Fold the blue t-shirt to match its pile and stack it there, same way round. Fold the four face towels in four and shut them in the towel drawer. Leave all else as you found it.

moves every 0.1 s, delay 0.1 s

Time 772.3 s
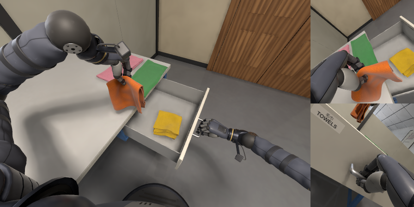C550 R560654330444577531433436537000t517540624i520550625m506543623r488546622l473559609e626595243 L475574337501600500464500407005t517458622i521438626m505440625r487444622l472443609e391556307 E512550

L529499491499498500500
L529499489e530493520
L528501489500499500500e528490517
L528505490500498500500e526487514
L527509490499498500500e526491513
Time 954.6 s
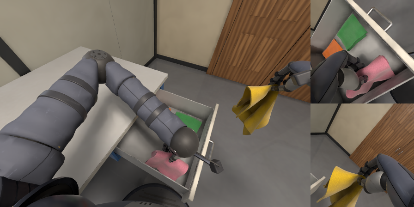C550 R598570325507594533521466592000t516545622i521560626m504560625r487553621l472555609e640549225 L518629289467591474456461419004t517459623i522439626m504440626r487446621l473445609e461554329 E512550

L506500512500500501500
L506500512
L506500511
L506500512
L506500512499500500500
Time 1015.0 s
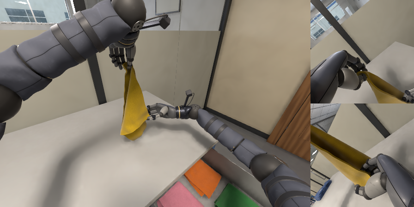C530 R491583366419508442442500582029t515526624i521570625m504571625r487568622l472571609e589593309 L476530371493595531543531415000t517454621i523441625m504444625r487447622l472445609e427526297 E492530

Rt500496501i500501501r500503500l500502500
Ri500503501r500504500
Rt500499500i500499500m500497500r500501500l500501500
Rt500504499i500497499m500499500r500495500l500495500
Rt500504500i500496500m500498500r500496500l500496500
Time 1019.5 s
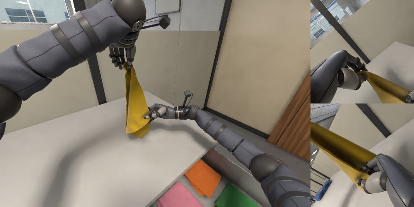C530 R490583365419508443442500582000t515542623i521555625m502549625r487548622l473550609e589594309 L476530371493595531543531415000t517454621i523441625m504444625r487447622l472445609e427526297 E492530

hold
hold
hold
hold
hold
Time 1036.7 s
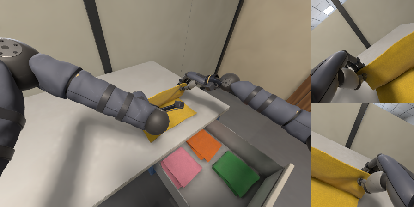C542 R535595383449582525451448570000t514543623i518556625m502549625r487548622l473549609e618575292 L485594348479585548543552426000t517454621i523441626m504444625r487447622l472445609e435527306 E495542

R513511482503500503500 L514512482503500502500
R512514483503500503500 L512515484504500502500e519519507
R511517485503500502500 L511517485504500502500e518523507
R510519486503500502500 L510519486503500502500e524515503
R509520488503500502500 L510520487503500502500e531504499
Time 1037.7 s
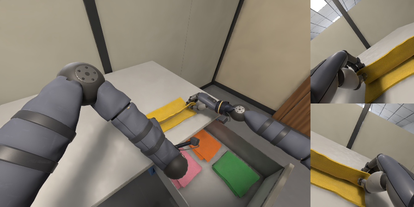C542 R545613369443575534456437564000t514543623i518556625m502549625r487548622l473549609e626587272 L496613334474577558539563433000t517454621i523440626m504444625r487447622l472445609e461539309 E495542

R501509498501500501500 L502509498
L501504499
L500501499
hold
hold
hold
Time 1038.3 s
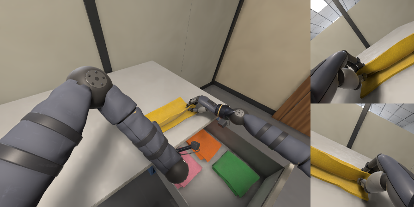C542 R546616369442574534456436563000t514543623i518556625m502549625r487548622l473549609e625591270 L496616333473577558538564433000t517454621i523440626m504444625r487447622l472445609e465541308 E495542

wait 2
L499500500501500500500
Rt504526487m503491496l500501500 Lt502479490
R499500500499500499500t503517492i502489496m502496497r500503500l499504500 L500500500499500499500t501488495i498513495m500505498r500498500l500498500
R499499500498500499500t501501499i502498499m501505499r500509500l498509500 L500499501497501499500t499505501i498504498m500498499r500493500l500494500e492501502
R499498501498500499500t500491501i501505500m500511500r499516502l499515501 L499498501497501499500t498513503i498499499m500496500r500492500l499492500e489502503
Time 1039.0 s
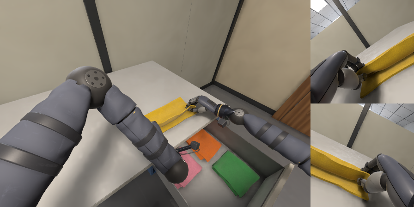C542 R546616369443575534456437564000t516542623i520556625m504551625r487549622l472551609e625591270 L496616333474577558539563433000t517454621i522440626m504443625r487446622l472444609e465541308 E495542

R499498501498500498500t499491501i500503500r501507499l500507500 L499498501498501498500t498516504i499497500m500494501r500492500l500492500e488503503
R499498501498500498500t499486501i500508500m501512500r501507499l501507500 L499499501498501498500t499516502i500493500m500493501r500494500l500493500e488503503
R500498501498500498500t500492501i500505501m500506500r501504499l501505499 L499499501498501499500t500509500r500495500l501495500e488503503
R500499501498500498500t500493500i500507500m500506500r500509500l501508500 L499499501498501499500t500505500i500495500m500495500r500494500l500494500e491503502
R499499500498500499500t500496500i500505500m500504500l501507500 L499498501498501499500t500503500i500496501m500496500e490503502
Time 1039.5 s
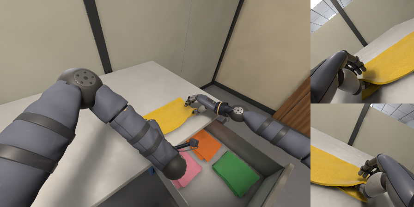C542 R546616369445578531454441566021t515529624i521564625m504565625r488564622l472565609e626586273 L496616333477580555539559429023t515473624i521435625m504435625r487435622l472433609e459543310 E495542

R499498500498500499500t500494500i500506500m500506500r500507500l500507500 L500498501497501499500t500505500i500495500m500494500r500494500l500494500e489503502
R500498499498500498500m500504500 L500499499497501499500i500496500m500496500e489504502
R503499496498500498500 L502499495498503499500e494505501
R505500492498500499500 L505500492499505499500e496504501
R506500490 L506500490499505499500e497505501
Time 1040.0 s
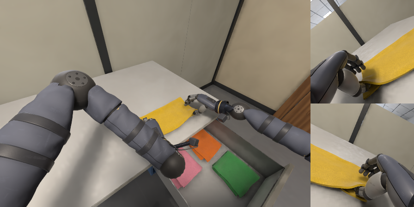C542 R546615368447580528452445568034t515522624i521571625m504571625r488572622l472573609e627583274 L497615332480583552537555425034t514478624i521429625m504429625r487428622l472426609e454545310 E495542

R507500490499500499500 L506500490499505499500
R507499491499500499500 L506500490499506499500
R506498491498500499500t500499500i500502500m500501500r500501500l500502500 L506498491499506499500t501501500i500499500m500499500r500499500l500499500e499501500
R504491494498500499500 L505491494498507500500e490498501
R502484497498499499500t500498500i500502500m500502500r500502500l500503500 L503484497497508500500t500502500i500498500m500498500r500498500l500498500e481497501
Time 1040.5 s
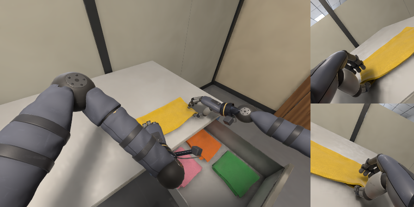C542 R550614363449582526451448570035t515522624i521572625m504572625r488572622l472574609e630579269 L501614327487585552530553421035t515478624i521428625m504428625r487428622l472426609e453546311 E495542

R500481498498499499500 L502481498498508499500i500498500m500498500e478495501
R500481498498500499500t500497500i500502500m500503500r500503500l500502500 L501482498498509499500t500503500i500497500m500497500r500498500l500497500
R502481498498500498500m500502500 L502482498498509500500t500502500i500498500
R502482498498500498500t500497500i500503500m500502500r500502500l500502500 L503481498498508500500t500503500i500498500m500498500r500497500l500497500
R501482498498500499500i500502500 L502481499498508499500
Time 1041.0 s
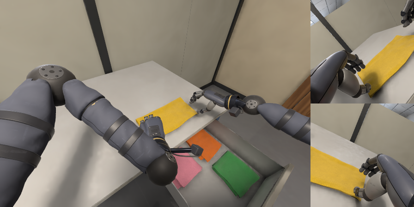C542 R551604362451584522450451571041t515519624i521575625m504575625r488576622l472577609e632573269 L502604326496587549516549414041t515481624i521425625m504425625r487425622l472422610e443542311 E495542

R501484498m500501500r500501500 L502484499498508499500t500501500m500499500
R500490499 L501491499
hold
hold
hold
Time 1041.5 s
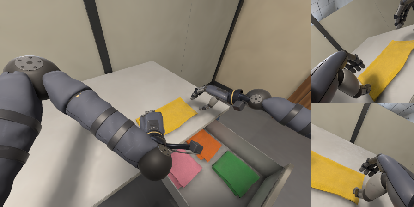C542 R551599361451585521449453572044t514517624i521576625m504576625r488577622l472579609e633570269 L503599326501588547509547412044t515483624i521424625m504424625r487423622l472421610e438536309 E495542

hold
hold
L499501500
hold
hold
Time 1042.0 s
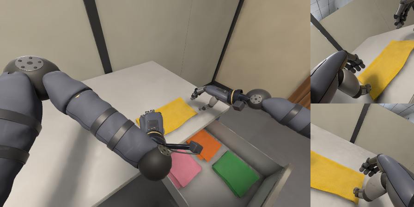C542 R551599361451585521449453572044t514517624i521576625m504576625r488577622l472579609e633570269 L503599326501588547509547412044t515483624i521424625m504424625r487423622l472421610e437536309 E495542

R507500504502504499500t501500500i500499500 L501500502499502500500i500499500
R514501509504509499500t501501500r500499500l500499500 L502500505498503500500t500501500i500498500m500499500r500499500l500499500e495494498
R517500510506510500500t500501500m500499500 L504499508497505500500
R519499510507509500500m500500501r500498500 L505499510496507501500t500503500i500498500m500498500r500498500l500498500
R521498511508509499500t500505500i500497500m500499500l500499500 L505499513496509501500t500502500m500498500
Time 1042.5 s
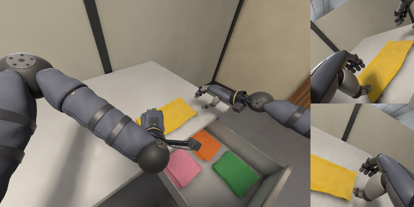C542 R557599365455583532458448574043t515518624i521576625m504576625r488576622l472578609e634569267 L504600328503590544504544410046t515483624i521422625m504423626r487422622l472420610e435535309 E495542

R521496510508509499500t500502500i500498500m500498500r500498500l500498500 L506500515495510501500t500503500i500498500m500497500r500497500l500498500
R521494508510507500500t500504499i500497499 L507501515495510501500
R521492506511506500500t500501500i500499500m500497500r500498500l501498500 L507500515495511501500t500503500i500497500m500498500r500498500l500497500
R518491504511505500500t500503500i500498500m500499500r500499500 L506500514495511501500i500498500
R514491501511503500500t500507499i500496500m500499499r500498500l500498500 L505500512496509502500t501500500i500499500l500500499e492494496
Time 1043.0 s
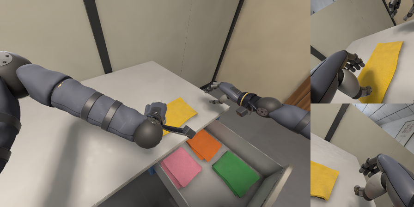C542 R569596370461576552468435569036t515522624i521572625m504573625r488573622l472575609e636566262 L508600336508594534485535408053t515487624i521419625m504419626r487419622l472416610e427533306 E495542

R513491497511501500500t500501500i500499500m500499500r500499500 L505501512496509502500t500502500i500498500m500498500r501498500l500499500
R512490494511499500500l500499500e503501486 L506501513496511502500t501500500i500499500m500499500r501499500l500499500
R508488491512496499500t500499500i500499500r500499500l500499500e503497487 L506501514496511502500t500503500i500498500m500497500r500497500l500497500
R504491487511494499500t500506499i500496499m500499499r500498500l500498500e504488488 L506502514496511502500t500501500i499500500m500499500r500499500l501500500
R501493482509491499500t500501500i500499500m500499500e504477492 L506502513496511502500t500503500i500497500m500497500r500497500l500498500
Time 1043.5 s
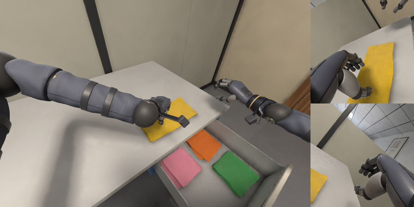C542 R575590368459563567466422552031t515525624i521570625m504572625r488572622l472574609e638567254 L512601343510596525466527410057t515489624i521417625m504417626r488417622l472414609e423531305 E495542

R498494479508489499500t500505500i500498500m500498500r500498500l500498500 L505502513496511501500t500501500i500499500m501500500r500499500l500499500
R496498474506487498500t500498501i500501501m500500501 L505502513496511501500t500503500i500497500m500497500r500497500l500498500
R494502471504485498500t500505499i500497499m500499499r500498500l500498500 L505502512496511502500t500501500i500499500m500499500r500500499
R493506468501483497500t500498500i500499500m500497500 L505503512497511502500t500503500i500497500m500497500r500497500
R494508466499483496500t500503500i500498500m500499500r500498500l500498500 L505504512497512502500t500501500i500499500m500499500r500499500l500499500
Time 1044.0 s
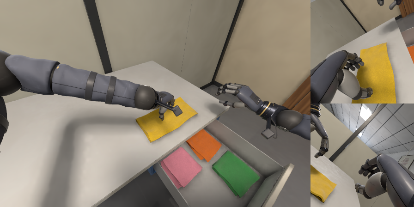C542 R572588354446556563453418533024t515529624i521567625m504570625r488569622l472571609e639554251 L515602350510598515446518418062t515492624i521415625m504415625r488415621l473412609e423530304 E495542

R495511465497483496500t500498501m500497501 L505505511497512502500t500503500i500497500m500497500r500497500
R496513464495483495500t500503500m500499500r500498500l500498500e497475502 L505506511497511502500t500501500i500499500m500499500r500499500l500499500e506505503
R498514464494483494500t501508498i500496499m500497499e496475503 L505507511498511502500t500503500i500498500m500498500r500498500l500498499e504509504
R499514465493484494500t500501500i500499500m500499500e495478504 L504507511498512502500t500501500i500499500m500499500r500499500l500499500e507509505
R501515466492485494500t500503500i500498500m500498500r500499500e495480504 L503506510498511503500t500502500i500498500m500498500r500498500l500497499
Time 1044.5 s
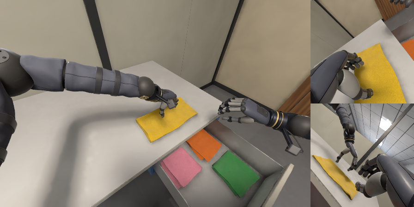C542 R570595334435565539437425521017t516534623i521564625m504567625r488566622l472568609e638540251 L518606355509599508429512431068t515495624i521412625m504412625r488411622l473411609e426531306 E495542

R503514468492487494500t499497501i500501500m500501500l501499500 L503506508499509502500t500501500i500499500m500499500r500499500l500498499
R504513471492488494500t500503499i500498499m500499499 L503504506499507501500t500502500i500498500m500498500r500498500l500498499
R504512474492489495500t500496500i500500501m500498500l500499500 L502503504499505501500i500499500m500499500r500499500
R504508482494493496500t500496501 L501502503500503501500l500499500
R502503492i500501501 L500501501
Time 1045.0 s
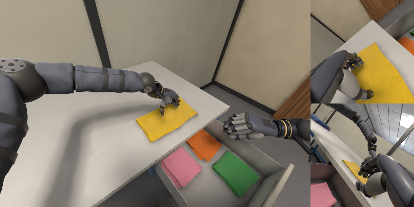C542 R572602317436576515426435516017t515532623i521564625m504565625r488565622l472567609e635531253 L519608359506600504419507441072t515496624i521410625m504410625r488409622l472408608e429537308 E495542

R500500498
hold
hold
hold
L500504500
L501507500500501500500
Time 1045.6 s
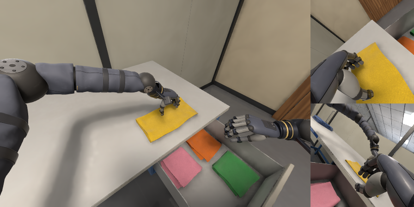C542 R572603316437577513425436516020t515529625i521564626m504564625r488565622l472567609e635529253 L519608359506600505419508441072t515497624i521410625m504410625r488409622l473408608e429537308 E495542

L501509501
L501509501500501500500e504504502
L501509500e503502501
L501508500
L500508500499500501500
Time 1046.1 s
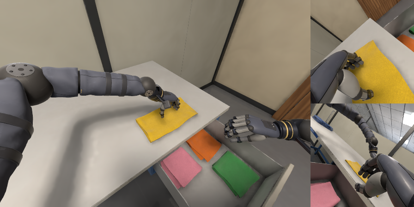C542 R572603316437577513425436516020t515529625i521564626m504564625r488565622l472567609e635530253 L519613360506600504418507443072t515497624i521410625m504410625r488409622l473408608e430540309 E495542

L499507500
L500506500
L500505500
L500505500
L499504500
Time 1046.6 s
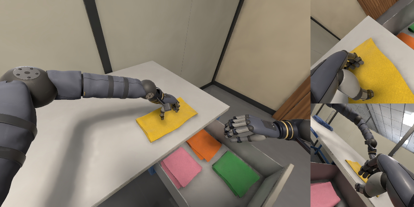C542 R572603316437577513425436516020t515529625i521564626m504564625r488565622l472567609e635530253 L520617360505600503418506443072t515497624i521410625m504410625r488409622l473408608e431542309 E495542

L499504500
L500504500
L500503500
Lt500499500r500503500l500503501
Lt500491500i500504500m500502499r500506500l500505501
Lt501483500i500509501m500505500
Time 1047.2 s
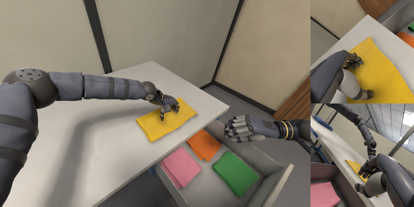C542 R572603316437577513425436516020t515529625i521564626m504564625r488565622l472567609e635530253 L519618360505600503418506443072t515497624i521410625m504410625r488410622l473409609e431543310 E495542

Lt502471498i500515500m500508500r500504500l500503500
Lt502467494i499518498m500511499r500504500l500504500
L500502500i499516497m500512498r500509500l500508500
L500502500501500499500i500511498m500510499r500511500l499508500
Lt500502501i500502500m500504500r500506500l500505500
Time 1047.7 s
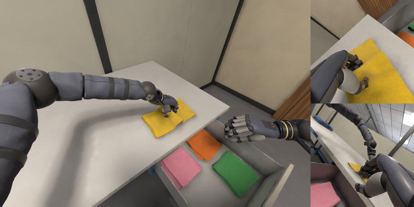C542 R572603316437577513425436516020t515529625i521564626m504564625r488565622l472567609e635530253 L519618360505600503418506443021t517463620i520430624m504423624r488419622l473418609e431543310 E495542

Lt499514504i501495501m500499501r500501500
Lt498521505i500491502m500497502r500498500l500499500
Li501494501m500499501r500501500l500501500
L499501500t499514502i500497501m500500501r500501500l500501500
L499502500500500499500t500505501i500502500m500503500r500503500l500503500
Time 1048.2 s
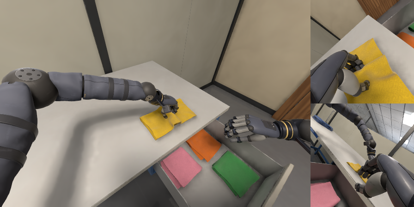C542 R572603316437577513425436516020t515529625i521564626m504564625r488565622l472567609e635530253 L520618360506600504418507443035t515475624i521426625m504425625r488424622l472422609e431543310 E495542

L499502500t500497500m500501500r500505500l500505500
Lt501489498i500505499m500502499
Lt502480495i500509498m500504498r500503500l500503500
L500502500t503473491i500514497m500507498r500502500l500502500
L500501500501500499500t502476491i500513496m500507498r500502500l500502500
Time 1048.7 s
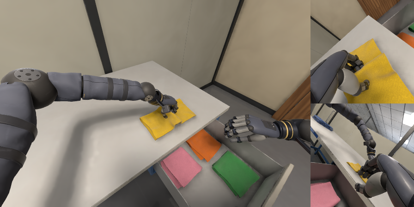C542 R572603316437577513425436516020t515529625i521564626m504564625r488565622l472567609e635530253 L519618360507600504418508443024t516469622i521431624m504428624r488430622l472428609e430543310 E495542

Li499511497m500507499r500504500l500503500
Lt501488495m500506499r500504500l500504500
Lt502487495i499512497m500506499r500504500l500504500
L500500500t502486495m500506499r500503500l500504500
Lt502485494i500513496m500506499r500503500l500503500
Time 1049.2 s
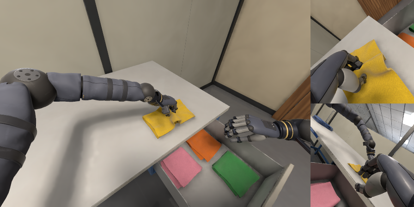C542 R572603316437577513425436516020t515529625i521564626m504564625r488565622l472567609e635530253 L519618360508600505419509443006t516456619i520436624m504434624r488435622l472433609e430543309 E495542

Lt502484493i500515496m500507498r500503500l500503500
L500500500501500499500t502484492r500504500
Lt502483492i500516495m501508498l500502500
L500500500r500503500l500502500
Lt502482491i499516494m501508497r500503499l500502500
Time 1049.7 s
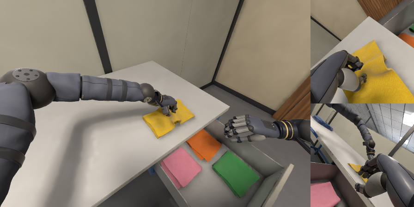C542 R572603316437577513425436516020t515529625i521564626m504564625r488565622l472567609e635530253 L519618360508599506419510443004t516455620i521437625m504436624r487438622l472437609e429543309 E495542

Lt502481491i499517494m500508497l500502500
L500500499500500499500
Lr500502500
L499500500m500508497r500502500l500501500
L500499500t502481490i499518494
L500499500
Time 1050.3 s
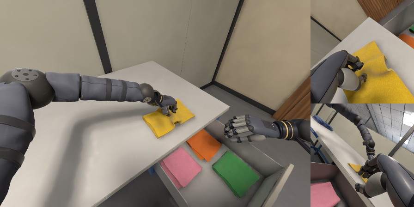C542 R572603316437577513425436516020t515529625i521564626m504564625r488565622l472567609e635530253 L519618359509599506419511443003t517455621i522437625m504437625r487441622l472440609e429543309 E495542

Lt502480490r500502500
Lm501508497l500501500
Li498518493
Lr500502499
Lm500508497
hold
Lm500508497
L500499500
L500496500t503479490
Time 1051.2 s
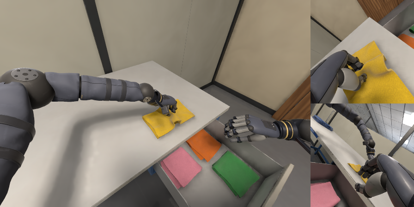C542 R572603316437577513425436516020t515529625i521564626m504564625r488565622l472567609e635530253 L519618359509599506419511443002t516455621i520437625m504439625r487442622l472441609e429543309 E495542

L500492500500500501500
L500487500499500502500i500519493l500501500
L500483500t502479489m500509497r500502500e502490499
L500479500498500502500e501489498
L500476500498501503500e501487497
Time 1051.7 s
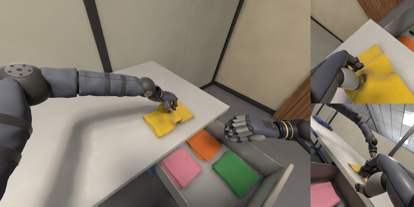C542 R572603316437577513425436516020t515529625i521564626m504564625r488565622l472567609e635530253 L519611359507600505419508443001t516455621i520438625m504439625r487443622l472442609e429540309 E495542

L500474500498501503500t503478488m501509496l500501500
L500474500498500502500i500519493
L501474500498500502500
L500474500499500503500
L500474500499500503500
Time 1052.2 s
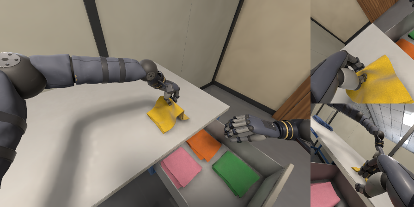C542 R572603316437577513425436516020t515529625i521564626m504564625r488565622l472567609e635530253 L519597360502600501418502443001t517455622i521438625m504439625r487444622l472443609e430534307 E495542

L501474499498500502500
L500474499498500502500e504487496
L500475497498500502500
L500475496499500502500
L501475496499500502500
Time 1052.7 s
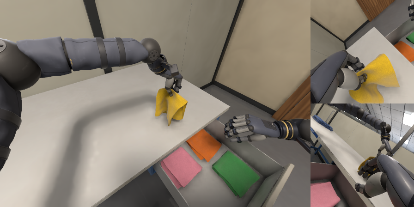C542 R572603316437577513425436516020t515529625i521564626m504564625r488565622l472567609e635529253 L519583358498600498418497443001t517455622i521439625m504439625r487444622l472443609e432527306 E495542

L501478496499500502500
L501482496
L500486497499500501500
L500491498
L500496499
